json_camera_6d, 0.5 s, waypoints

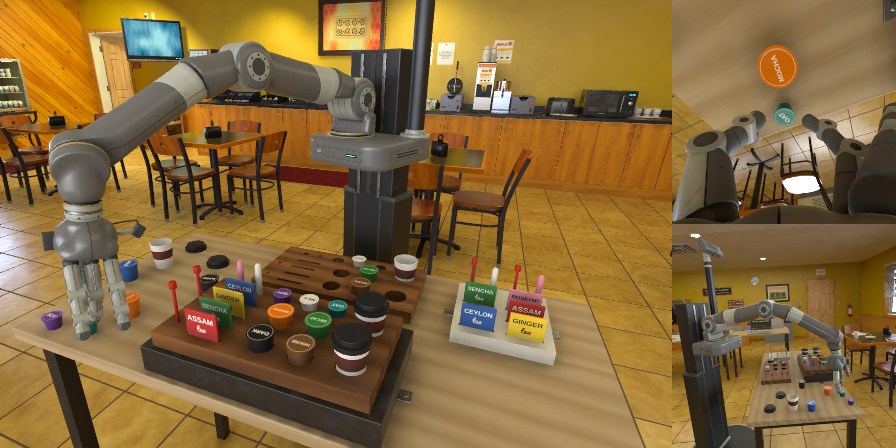R -475 154 755, -11 95 28, 64 28 -72, 50, tips 0 -38 176, 30 124 157, 0 35 178, -30 125 157. Base. Camera 478, 1 -93 -36
{"arm": {"position": [-0.475, 0.154, 0.755], "rotation": [0.763, -0.101, 0.638, 0.637, 0.284, -0.717], "gripper": 0.050, "thumb": [0.000, -0.038, 0.176], "index": [0.030, 0.124, 0.157], "middle": [0.000, 0.035, 0.178], "ring": [-0.030, 0.125, 0.157]}, "base": [0.000, 0.000, 0.000]}

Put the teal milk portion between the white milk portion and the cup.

{"arm": {"position": [-0.483, 0.161, 0.747], "rotation": [0.776, -0.078, 0.625, 0.619, 0.285, -0.732], "gripper": 0.050, "thumb": [0.000, -0.037, 0.176], "index": [0.030, 0.124, 0.157], "middle": [0.000, 0.036, 0.178], "ring": [-0.030, 0.125, 0.157]}, "base": [0.000, 0.000, 0.000]}
